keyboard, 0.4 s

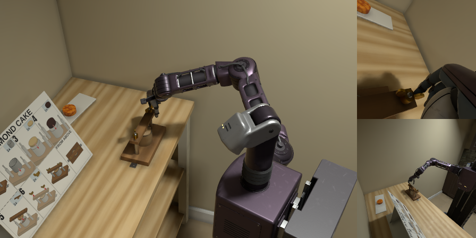R -98 1052 1218, -1 100 0, -38 0 92, 29, tips 12 11 105, 14 69 106, 6 36 62, -8 34 56, -18 33 50. Base. Camera 2042, 0 67 74, 100 1 0

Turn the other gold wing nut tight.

> d3 s24 q7 x1 index -1 0 0
